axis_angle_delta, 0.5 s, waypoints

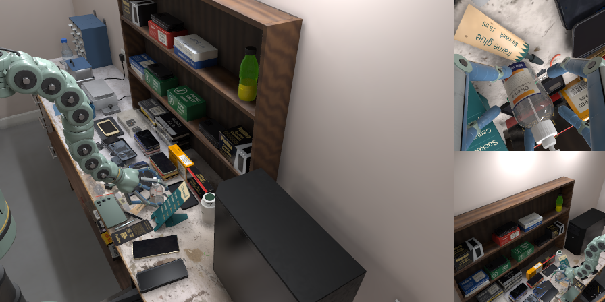R 614 14 61, 66 2 -75, 75 2 66, 86, tips 0 -49 191, 46 -15 191, 29 40 191, -29 40 191, -47 -15 191. Camera 245 -970 1059, 46 65 -61, 83 -56 4

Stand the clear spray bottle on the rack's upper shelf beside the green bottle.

position: -0.1 0.0 -0.1; rotation: 0.47 -0.81 -0.36 0.5; gripper: 7.7; thumb: 0.0 0.5 0.0; index: -0.5 0.2 0.0; middle: -0.3 -0.4 0.0; ring: 0.3 -0.4 0.0; little: 0.5 0.2 0.0
